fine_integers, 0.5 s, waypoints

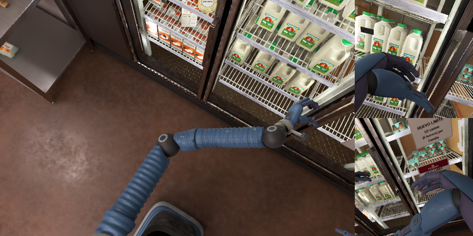R 638 -494 1159, 33 82 -47, 93 -38 0, 116, tips 15 -27 139, 23 111 142, 6 111 142, -11 112 137. L 944 -217 1136, 49 -76 -42, -87 -47 -14, 63, tips 15 -2 143, 23 -80 142, 6 -80 142, -10 -81 137. Camera 380 122 2298, 21 13 -97, 52 -85 0
63814,-49397,115908,-18980,-12751,-11433,11620,1504,-2703,13872,2303,11072,14223,604,11096,14214,-1054,11151,13746,94410,-21666,113589,19483,-12833,13538,6252,1530,-236,14349,2292,-7992,14226,586,-7983,14235,-1038,-8120,13736

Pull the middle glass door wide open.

63835,-49434,115880,-18979,-12752,-11431,11620,1502,-2701,13872,2305,11069,14224,606,11095,14215,-1056,11149,13747,98544,-27621,113401,19559,-12770,13559,6233,1513,-200,14345,2289,-7980,14230,589,-7914,14232,-1041,-8104,13734
